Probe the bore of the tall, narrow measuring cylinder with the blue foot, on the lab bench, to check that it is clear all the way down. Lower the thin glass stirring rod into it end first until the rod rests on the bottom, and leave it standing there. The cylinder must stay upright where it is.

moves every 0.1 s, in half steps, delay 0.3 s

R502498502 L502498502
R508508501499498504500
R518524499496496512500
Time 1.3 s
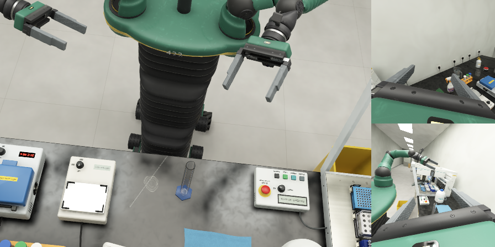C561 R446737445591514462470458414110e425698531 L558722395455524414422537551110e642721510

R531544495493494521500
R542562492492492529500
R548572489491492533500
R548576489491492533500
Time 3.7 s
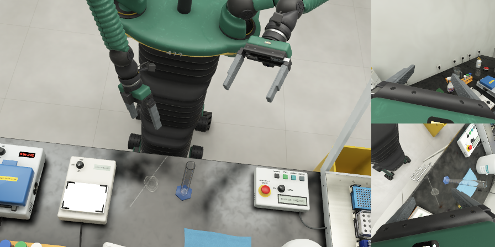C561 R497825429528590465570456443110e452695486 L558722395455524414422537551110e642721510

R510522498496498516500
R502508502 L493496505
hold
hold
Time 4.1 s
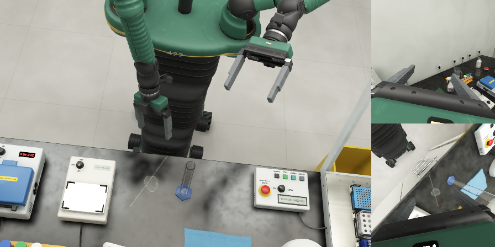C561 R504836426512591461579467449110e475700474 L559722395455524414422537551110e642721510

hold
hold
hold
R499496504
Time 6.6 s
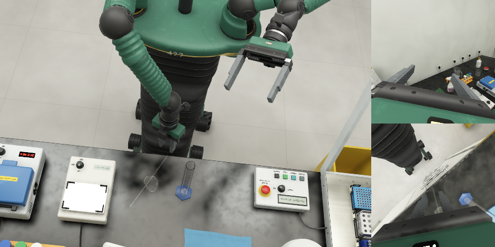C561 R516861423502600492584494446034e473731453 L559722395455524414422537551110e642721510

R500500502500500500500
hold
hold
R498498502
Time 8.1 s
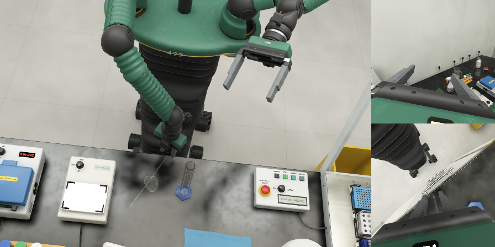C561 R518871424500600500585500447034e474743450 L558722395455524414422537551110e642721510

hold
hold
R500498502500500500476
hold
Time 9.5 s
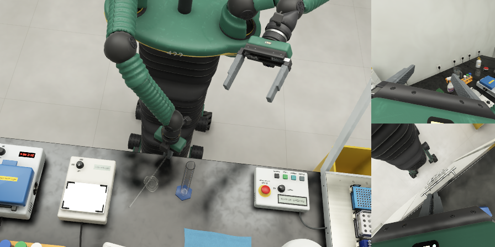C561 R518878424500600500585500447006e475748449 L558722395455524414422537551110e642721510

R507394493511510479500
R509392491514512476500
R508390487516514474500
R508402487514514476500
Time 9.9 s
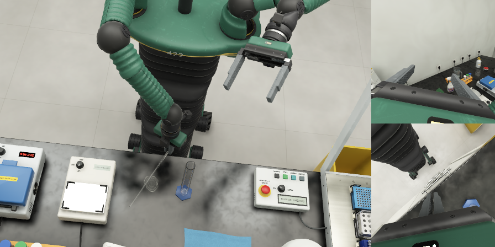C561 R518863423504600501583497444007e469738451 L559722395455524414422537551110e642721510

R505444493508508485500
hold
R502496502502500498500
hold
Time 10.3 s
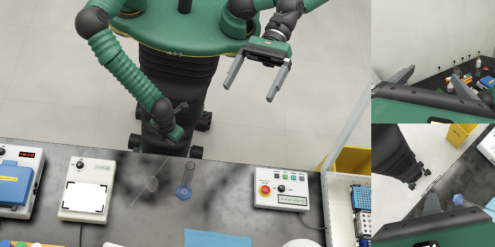C561 R520841420522597509576489436000e455732456 L558722395455524414422537551110e642721510

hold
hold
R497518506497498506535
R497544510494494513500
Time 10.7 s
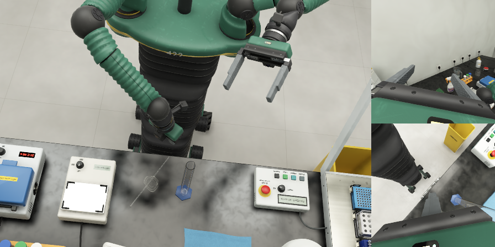C561 R521839420524596511575488435000e453732456 L558722395455524414422537551110e642721510

R498570514489492519500
R498586514487492522500
R498590514489492523500
R497586510489492519500
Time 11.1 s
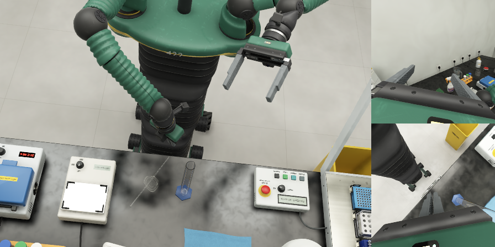C561 R520844420520598509577491437013e456733455 L558722395455524414422537551110e642721510

R495568505492494513500
R495548503495496509500e544526492
R496524501
hold
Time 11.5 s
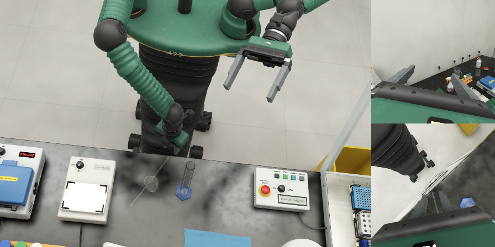C561 R520863423504600503581498442035e470740451 L559722395455524414422537551110e642721510

hold
hold
hold
R499496504
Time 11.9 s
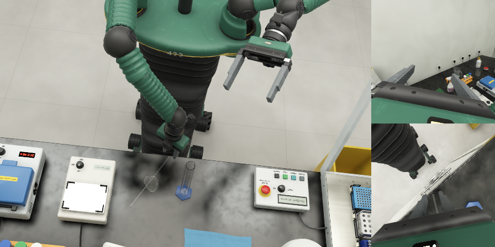C561 R520870423500600501582500443035e475743450 L558722395455524414422537551110e641721510

R501496504
hold
hold
hold
R496518501498500500490
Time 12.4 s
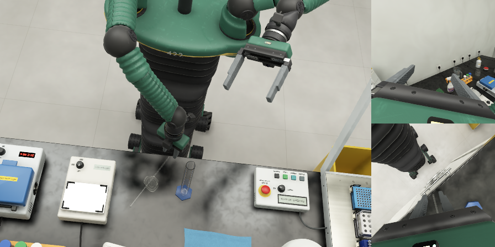C561 R520870423500600500582500443035e475743450 L558722395455524414422537551110e642721510

R496536501
R498538502
R498528502
R497516504
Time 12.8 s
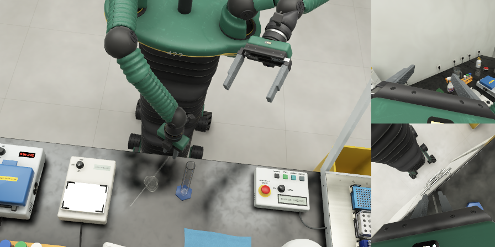C561 R520873423500600500582500443025e476744450 L558722395455524414422537551110e642721510

hold
hold
R498502502500500500475
hold
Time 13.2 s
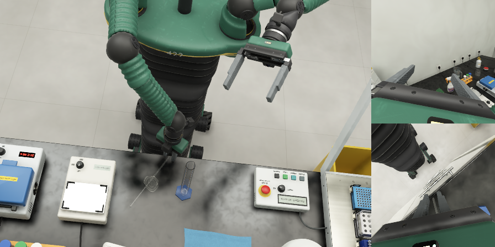C561 R520878423500600500582500443025e477749449 L558722396455524414422537551110e642721510

hold
hold
hold
hold
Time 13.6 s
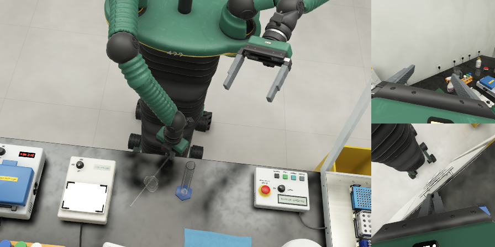C561 R520878423500600500582500443006e477749449 L558722395455524414422537551110e642721510

hold
R498478502
R500452502
R502422498503504494500
R503404496508508489500
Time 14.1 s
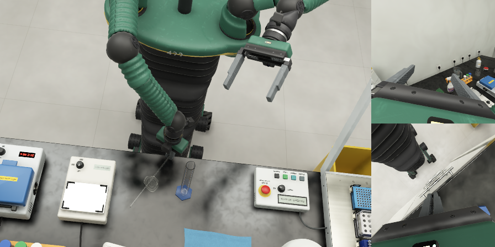C561 R520878423500600500582500443006e477749449 L558722396455524414422537551110e642721510

R505392493511510481500
R505390491514512476500
R506390487514514472500e428472521
R508390487514514472500
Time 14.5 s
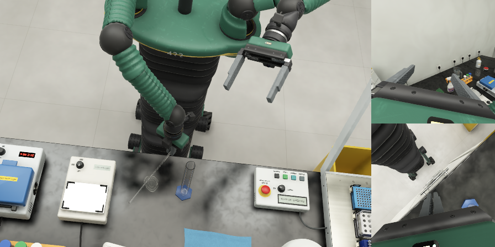C561 R520864422504600501581497441006e471740451 L559722395455524414422537551110e642721510

R510388487514514472500
R510388487514514472500
R510388485514514472500
R510386485514514472500
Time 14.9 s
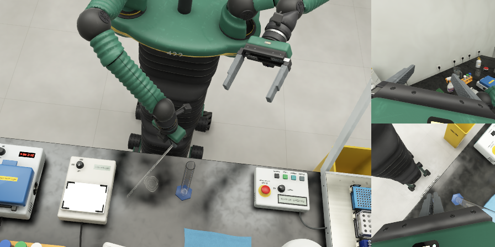C561 R522841419523597509573489433006e456732455 L558722395455524414422537551110e642721510

R510386485515514470500e455518514
R510386485515514470500e454536509
R508386485514514472500e461542506
R506386485514514472500e471540504
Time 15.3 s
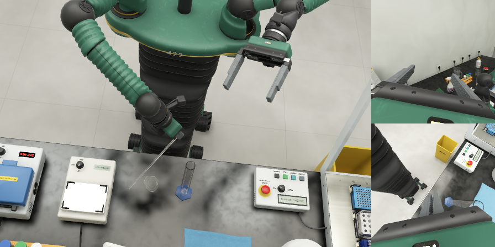C561 R525817416542589515563483424006e445730460 L558722395455524414422537551110e642721510

R506386485514514472500e480536501
R508386485515514470500e486536498
R509386483515516470500e490536497
R509388481515516468500e500534490
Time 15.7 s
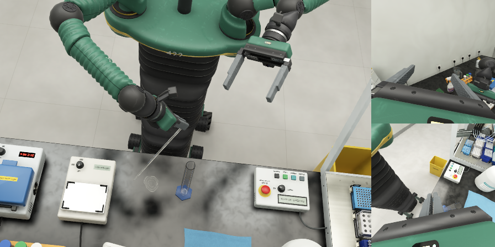C561 R527793412561577517551479416006e437737462 L558722395455524414422537551110e642721510

R508394477515516468500e501536492
R508402475515516468500e508540487
R508414475515516468500e508540489
R508426473515516468500e505532493
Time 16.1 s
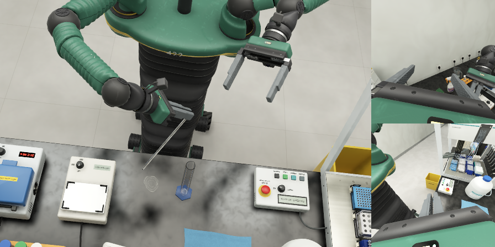C561 R529770408577561517536479409006e435743462 L558722395455524414422537551110e642721510

R509440469515516468500e507542493
R507456469515516468500e505550495
R505474464515518468500e503554496
R506484462515518468500
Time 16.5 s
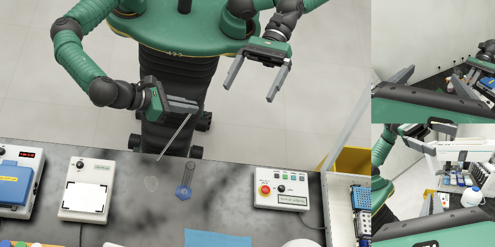C561 R531752402590541513521483404006e436750460 L558722395455524414422537551110e642721510

R506492462515516470500
R505494464512516472500
R504496474510512477500
R502496484508508485500
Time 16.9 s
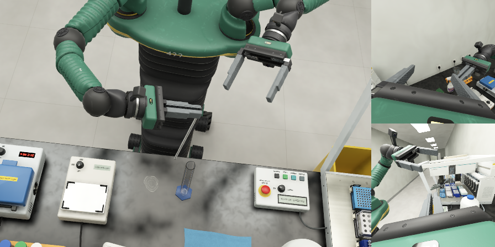C561 R533746394598518505506491401006e437760459 L558722395455524414422537551110e642721510

R499496492505506493500
hold
R497498504
hold
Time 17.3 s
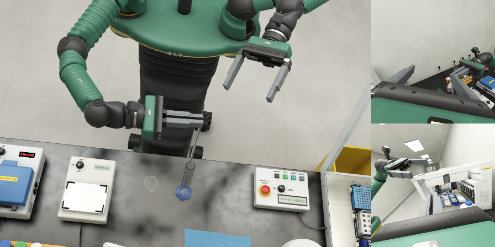C561 R534746387600502497497499400006e438768459 L558722395455524414422537551110e642721510

hold
hold
R498516502
R496536499498498500500
R494550499
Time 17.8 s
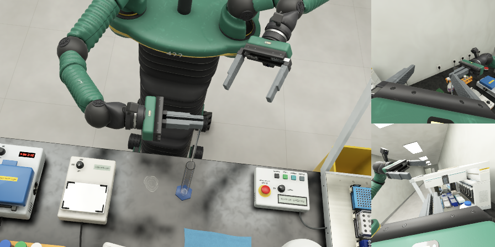C561 R534746387600501496496500400006e437769459 L558722395455524414422537551110e642721510

R496556499
R498568502
R497580504
R497590504
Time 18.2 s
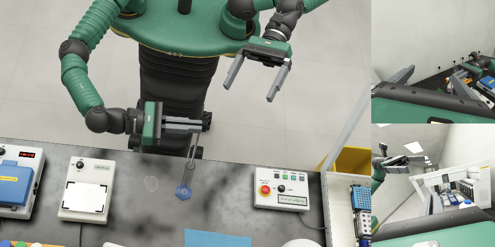C561 R534753386600500496496499400006e438773459 L558722395455524414422537551110e642721510

R499594504
R499596504
R500598502
R499598504e516522504
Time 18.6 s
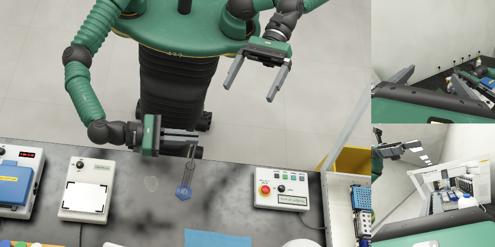C561 R533770386600500496496499400006e439783462 L558722395455524414422537551110e642721510

R499596504e510506500
R496584501e511498496
R498570502e515500492
R498546502e515500494
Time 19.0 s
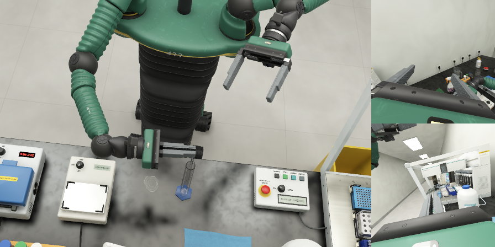C561 R534792386600500497497500400006e443791464 L558722395455524414422537551110e642721510

R497528504e511500496
R497518504e507498497
R499514504e507498495
R499508504
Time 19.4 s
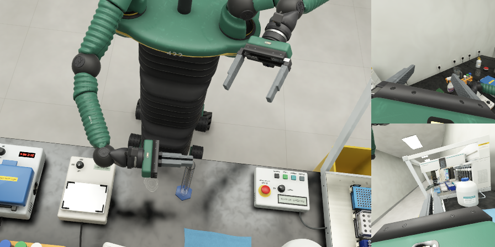C561 R534807386600500496496499400006e445792463 L558722395455524414422537551110e642721510

hold
hold
hold
R498498502
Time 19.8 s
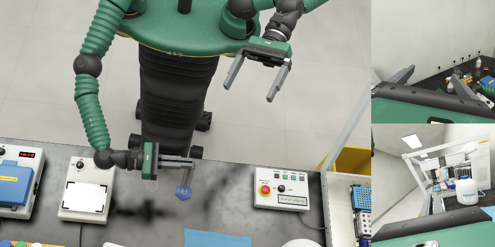C561 R533811386600501496496499400006e446791462 L558722395455524414422537551110e642721510

hold
hold
R499500504500500500531
hold
hold
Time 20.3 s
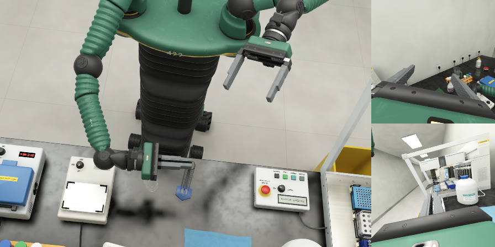C561 R533811386600500497497500400006e447791462 L558722395455524414422537551110e642721510

hold
hold
hold
R495492503
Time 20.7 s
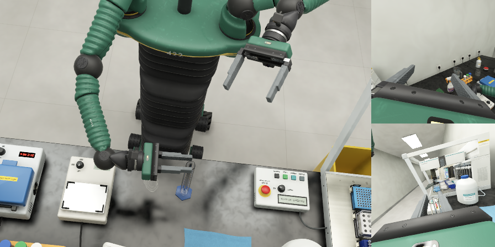C561 R534812386600501497497500400037e447792462 L558722395455524414422537551110e642721510

R491480503
R485466504500500500540e487500506
R469454505500500500540e480504513
R453446505500500498540e478504515
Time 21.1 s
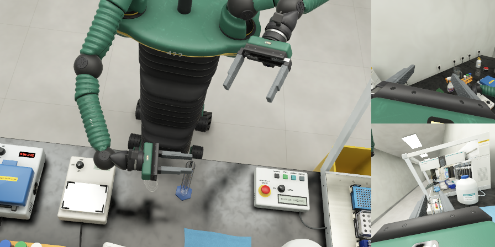C561 R533811386600501496496500400037e447791462 L558722395455524414422537551110e642721510

R443444505500500498540e476500513
R443448505498500500536e480500511
R453458505e485496508
R469470505
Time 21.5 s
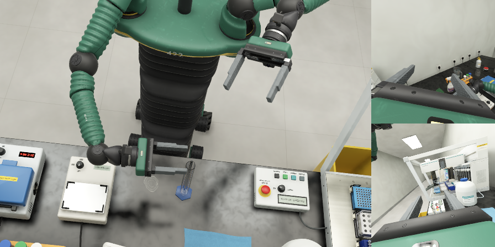C561 R527803386600500496496500400074e442792465 L558722395455524414422537551110e642721510

R483482504
hold
hold
hold
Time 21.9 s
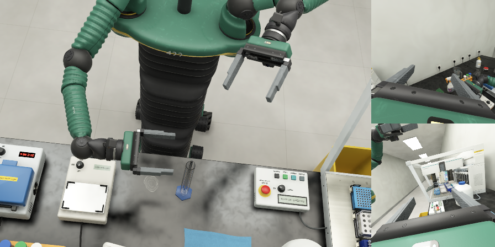C561 R518795387600501496496499400110e438791467 L558722395455524414422537551110e642721510

hold
hold
hold
hold
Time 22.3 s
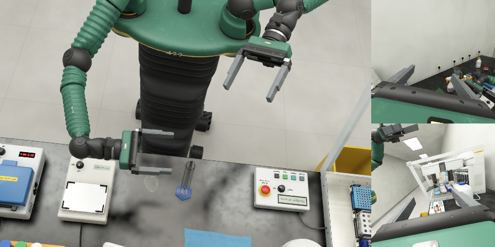C561 R517794387600500496496499400110e437791467 L558722395455524414422537551110e642721510

hold
hold
hold
hold
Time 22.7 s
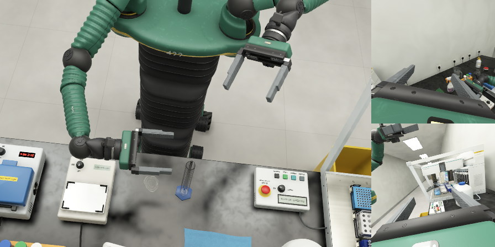C561 R517794387600500496496499400110e437791467 L558722395455524414422537551110e642721510

done
